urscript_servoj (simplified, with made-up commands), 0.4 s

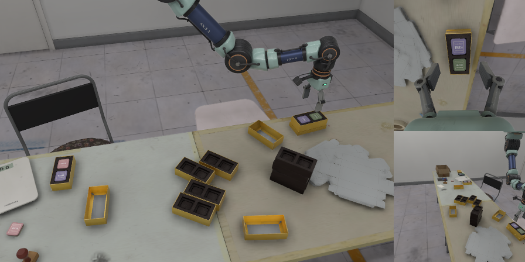R joints -69 38 69 0 -107 -28, 195 511 134, 0 -1 -100, -99 -12 0, 76. Torso joints 228. Base. Camera 1095 -144 946, -71 15 -69, 21 98 0
servoj([-1.2092, 0.6631, 1.2019, -0.0070, -1.8688, -0.4889])
rq_move(54)
set_torso([0.228])
set_base([0.000, 0.000, 0.0000])

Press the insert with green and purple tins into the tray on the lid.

servoj([-1.2084, 0.6656, 1.2070, -0.0079, -1.8821, -0.4899])
rq_move(1)
